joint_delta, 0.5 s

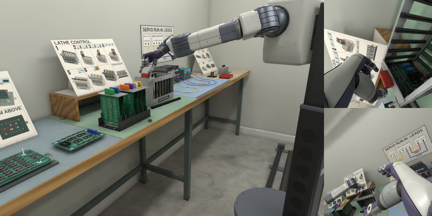R joints 124 89 -131 123 -164 -21 -43, 470 -204 1233, 2 97 -23, 95 5 32, 96, tips 15 -12 123, 21 106 124, 4 106 125, -13 107 122, -28 104 102. L joints 69 39 -71 76 20 -95 34, 665 408 1023, -23 63 -74, -95 -32 2, 32, tips 16 -16 124, 14 -81 125, 6 -45 63, -10 -43 56, -22 -42 51. Torso joints 767. Base. Camera -468 1159 1216, 76 -58 -29, -61 -79 -1

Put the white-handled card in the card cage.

R500500500500499500501500t500500500 L494646524639543489486512t499510500i501494500m500502510r500502508l501502507
